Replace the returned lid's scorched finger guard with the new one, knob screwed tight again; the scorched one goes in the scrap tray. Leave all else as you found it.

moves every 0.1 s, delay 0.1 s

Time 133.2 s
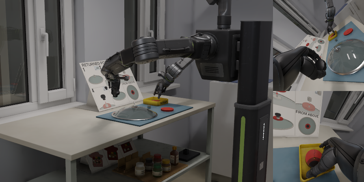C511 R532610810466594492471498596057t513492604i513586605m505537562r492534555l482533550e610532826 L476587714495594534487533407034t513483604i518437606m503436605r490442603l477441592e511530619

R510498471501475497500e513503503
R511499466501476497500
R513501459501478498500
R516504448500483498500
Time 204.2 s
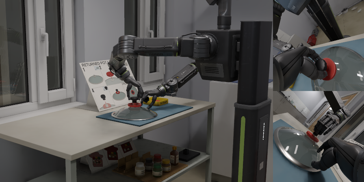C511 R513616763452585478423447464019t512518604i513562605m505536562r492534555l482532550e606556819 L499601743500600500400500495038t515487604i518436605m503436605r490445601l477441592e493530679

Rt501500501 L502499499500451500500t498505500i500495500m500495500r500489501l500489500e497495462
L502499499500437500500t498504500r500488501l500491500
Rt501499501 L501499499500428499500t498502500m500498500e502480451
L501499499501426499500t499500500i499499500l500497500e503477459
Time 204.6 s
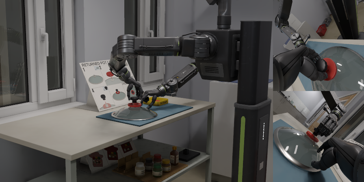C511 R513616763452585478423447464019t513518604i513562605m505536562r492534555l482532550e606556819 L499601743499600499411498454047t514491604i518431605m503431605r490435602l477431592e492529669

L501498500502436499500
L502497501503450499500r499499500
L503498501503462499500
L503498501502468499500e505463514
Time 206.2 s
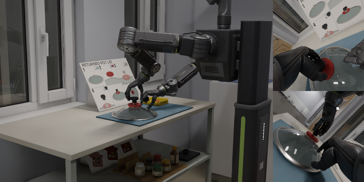C511 R513615762452585478423447464019t512517604i513562605m505536562r492534555l482532550e606556819 L500602744504600501599496490048t513491604i517430605m503430605r489430602l477428592e494519682

L497495498498432503500e532473560
L499496498498447502500e524486541
L500497499499466501500e515493524
Rt502497500
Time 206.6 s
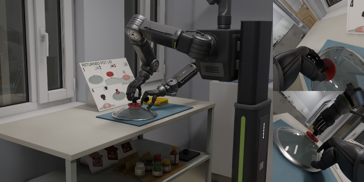C511 R513616763452585478423447464019t513518605i513562605m505536562r492534555l482532550e606556819 L498601744500600500576500565048t513491604i517430605m503430605r489430602l477428592e505508704

hold
Rt501496500
hold
hold
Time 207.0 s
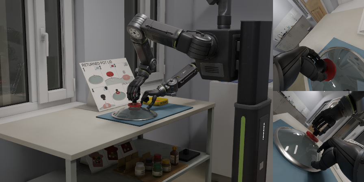C511 R513616763452585478423447464019t513517604i513562605m505536562r492534555l482532550e606556819 L499601744500600500569500572048t513491604i517430605m503430605r489430602l477428592e505507706

R501501497t501497501 Lt500496500i500504500m500504500r500504500l500503500
R500502496 Lt500495500i500505500m500505500r500505500l500504500
L501500499500501500500t500495500i500505500m500505500r500505500
L501500499500502500500t500496500i500505500m500505500r500505500l500503500
L501500499500505500500t500496500i500505500m500505500r500505500l500503500
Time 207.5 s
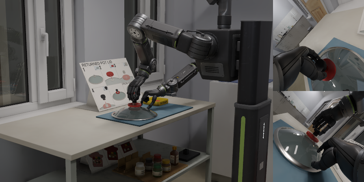C511 R513615762452585478423447464020t512517604i513562605m505536562r492534555l482532550e605556819 L499601744500600500569500572040t513487604i517434605m503435605r489434602l477432592e506507706

L501500500500510500500t500496500i501500500m500500499r500505500l500503500
L501500500500521500500i500503499m500502499r500504500l500506500
Rt503497500 L501500500500535500500t500486497i500508498m500504498
L500500500501551500500t501477493i499514497m500508498e498484485
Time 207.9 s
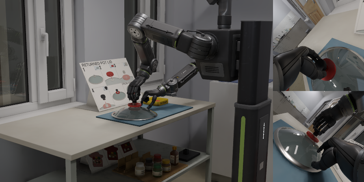C511 R513616762452585478423447464019t512517604i513562605m505536562r492534555l482532550e605556819 L499601744500600499576500565037t513485605i518435605m503435605r489440602l477436592e506507705

L501500499500563499500t501475492i500515497m501509498e491486472
R500502497 L502500499500571499500t502475492i500515497m501510498r500501500l500502500e478501451
Rt504497501 L503500499500575499500t502475493r500502500e468519429
L503500499501577499500e466534413
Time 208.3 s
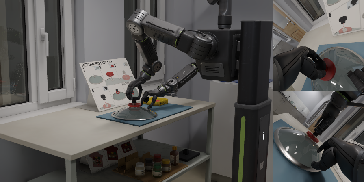C511 R513616762452585478423447464020t512517604i513562605m505536562r492534555l482532550e605556819 L499601744500600499599500511034t513483604i518437605m503436605r489441602l477440592e503503698

Rt504498501 L502500499501577500500e472542406
L502500498502577500500e482543407
L501500498502576500500e492536421
Rt505499501 L500500498502570500500e499521445
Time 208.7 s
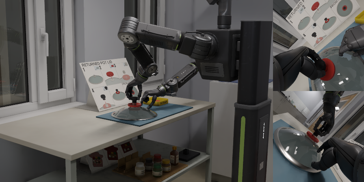C511 R513615762452585478423447464020t512516604i513562605m505536562r492534555l482532550e605556819 L500601744501600498576498435033t511483604i518437605m503436605r489443602l477441592e494513672

L501501498502563500500e502500474
L502501499502556499500e505472508
L500500500503545499500t505475492e505468520
Rt505498500 L498500501503535500500m501511498r501503499
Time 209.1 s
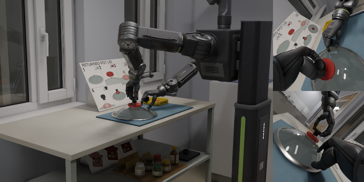C511 R513616762452585478423447464019t512517605i513562605m505536562r492534555l482532550e605556819 L500601743500600497514497401033t510483604i518437605m503435605r489443602l477441592e494515659

L498500502503528501500
L499500502502526500500
Rt505498501 L500500500501526499500i499513497m501508498e495545484
L501500500500530499500
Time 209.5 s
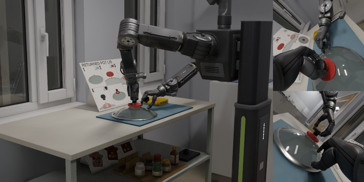C511 R513616762452585478423447464020t512517604i513562605m505536562r492534555l482532550e605556819 L499601743499600499479499402033t516484604i518438605m502438605r490445601l477441592e494515660

Rt506499501 L501500499500543499500t498473492m501506498r500499500
L501500499500558499500
L501500500500570498500e497529539
L501500500501573497500t496474492r500501500e498519554
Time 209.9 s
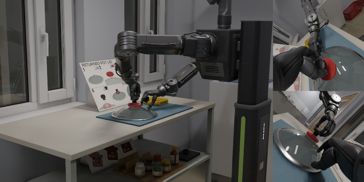C511 R513616762452585478423447464019t512517605i513562605m505536562r492534555l482532550e605556819 L499601743498600499442498418033t518484604i518438605m502438605r490445601l477441592e493527659

L501500500501566497500
L502500500500554497500t493475492i500515497m502507499
L502500500500535498500
Lt489475492r500499500
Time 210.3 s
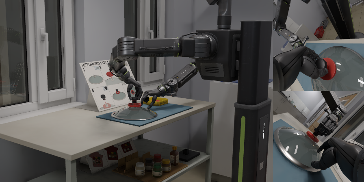C511 R513616762452585478423447464019t513518605i513562605m505536562r492534555l482532550e605556819 L499601743499600500403499476032t521483604i517437605m502439605r490446601l477441592e493532673

hold
Rt506498500 L501500501500504500500t487475492
hold
Lt485475492r500501500
